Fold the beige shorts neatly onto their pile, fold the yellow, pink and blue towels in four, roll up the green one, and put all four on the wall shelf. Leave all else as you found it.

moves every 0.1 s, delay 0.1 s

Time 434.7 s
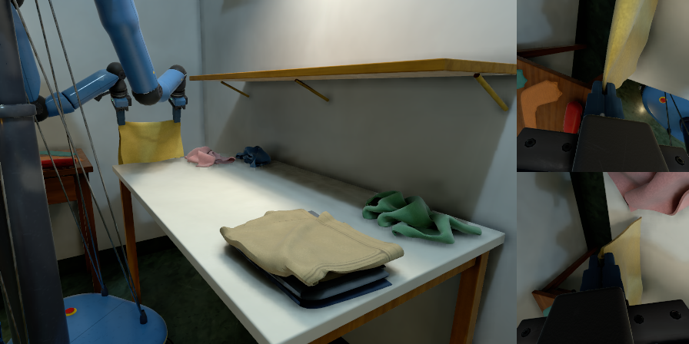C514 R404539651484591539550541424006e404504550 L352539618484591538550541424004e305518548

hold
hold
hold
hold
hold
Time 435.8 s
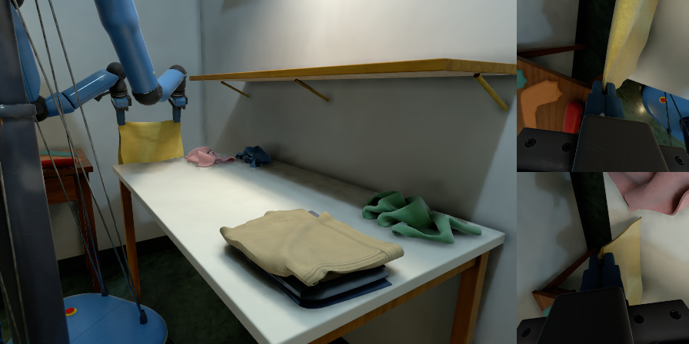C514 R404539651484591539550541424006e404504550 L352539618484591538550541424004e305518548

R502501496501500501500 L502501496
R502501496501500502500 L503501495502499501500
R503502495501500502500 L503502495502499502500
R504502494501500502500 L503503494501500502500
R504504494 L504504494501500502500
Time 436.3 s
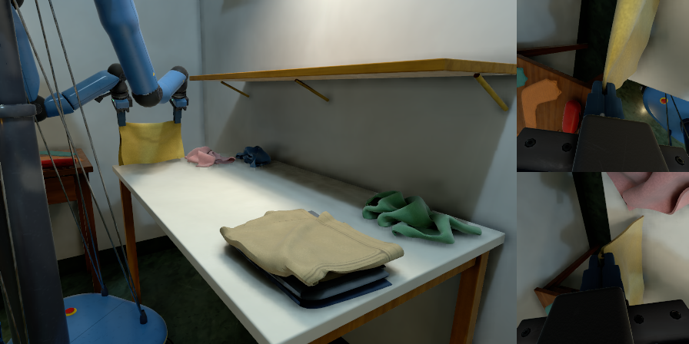C514 R405540649482590540549544425006e405505548 L353540616482590540550544425004e305518547

R504504493501499502500 L504505493
R505504493502499502500 L505505492502500502500
R506505492502500502500 L506505491502500502500
R506506490502500502500 L506506491502500502500
R506507490502500503500 L506508490502499503500
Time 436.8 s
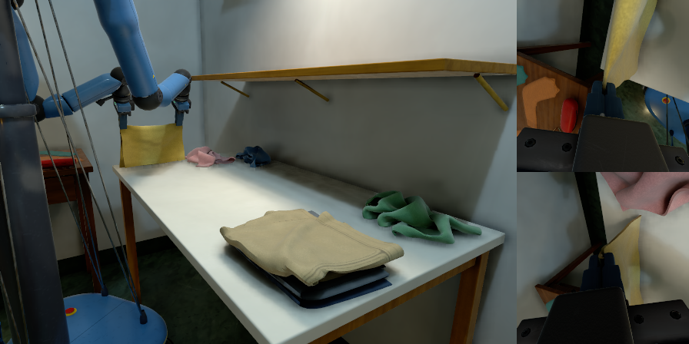C514 R408543645478588542548547426006e406508543 L356543612479588542548547426004e305518546

R507510489502500503500 L507510488503499503500
R508511488503500503500 L508511487503500503500
R509513486503499503495 L509513487503500503500
R509514485503499503500 L509514486503500503500
R509515485503500503500 L509514485503500503500
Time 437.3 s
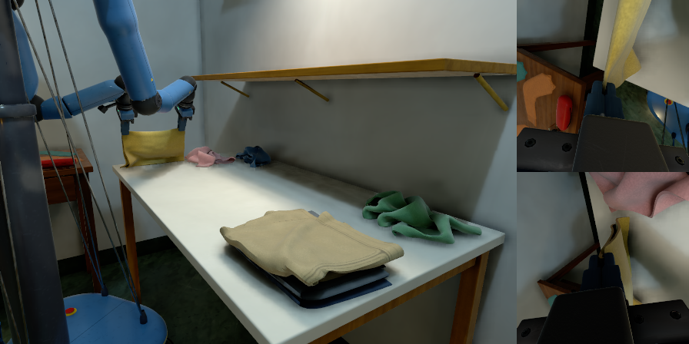C514 R411548639474585546546553428006e407511535 L359548606474585546546553429004e305518545

R509515485503500503500 L509515485503500503500
R509515486503500503500 L509515486503500503500
R509515486503500503500 L509515486503499503500
R509515486504500503500 L509515487503499503500
R508515487504500503500 L508514487503500503500
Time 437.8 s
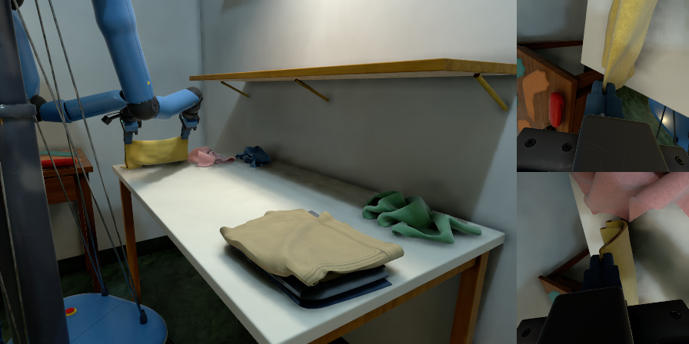C514 R417557630468580550543560432004e408514526 L365557597468580551543560433004e307518545

R508515488504500503500 L508514488503501502500
R508515488504500502500 L507513489503500502500
R507515488503500502500 L504509493502500501500
R506514489503500502500
R504508494
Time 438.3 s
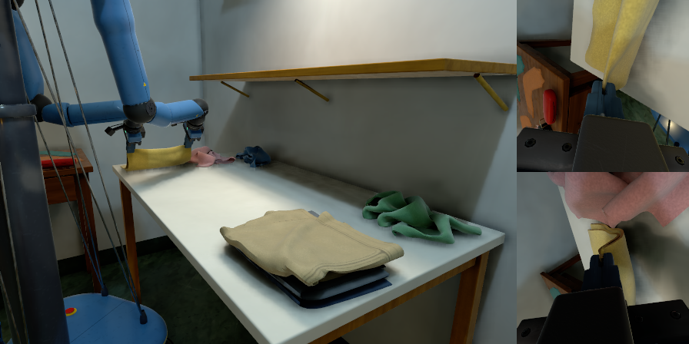C514 R421565623465575556540566436004e407516519 L369564592465576555541565436004e310518545

hold
hold
hold
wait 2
B496495500
B490486500
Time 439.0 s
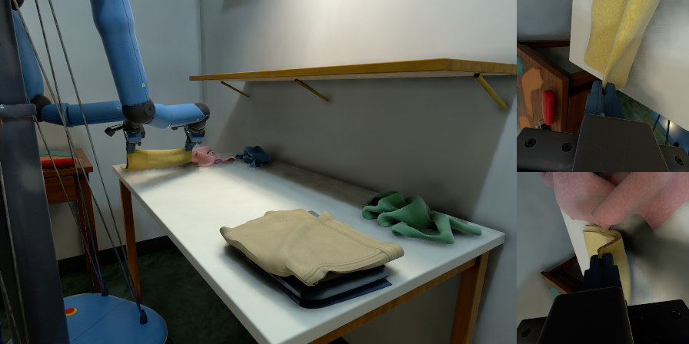C514 R422567622464574557539567437004e407516517 L369564592466576555541565436004e310518545

R501499498 L501499498 B485478500
B483475500
B483476500
B488483500
hold
